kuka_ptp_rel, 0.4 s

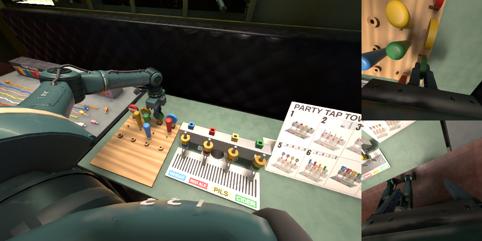R joints 9 111 13 121 -61 97 -147, 309 -368 384, 0 0 -100, 0 -100 0, 110. L joints 72 58 -89 73 85 -74 117, 505 427 81, 0 0 -100, 98 21 0, 12. Torso joints 434. Base. Head 32 45. Camera 98 43 584, 60 37 -71, 52 -85 0

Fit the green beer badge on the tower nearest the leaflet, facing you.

R: PTP_REL {A1 0.21, A2 -0.12, A3 -0.11, A4 0.05, A5 -0.04, A6 0.10, A7 0.02}
L: PTP_REL {A1 1.35, A2 0.93, A3 0.68, A4 1.48, A5 0.04, A6 -1.98, A7 0.42}
L: GRIP(0.4)
